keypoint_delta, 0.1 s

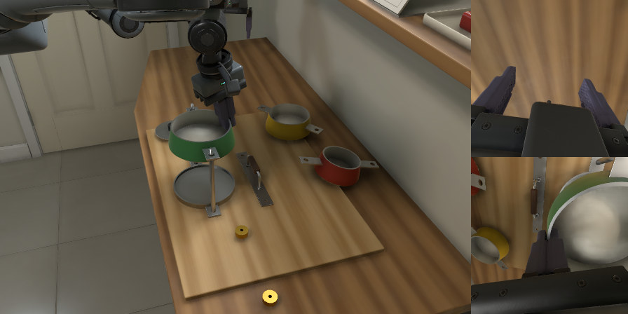R -17 501 778, 16 98 8, -83 18 -53, 4. L -8 554 1395, 0 100 0, 99 0 -11, 94. Base. Camera 673, 0 61 79, 100 0 0

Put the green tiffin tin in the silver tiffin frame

R500507499496501498504499502 L500500500 B500500500
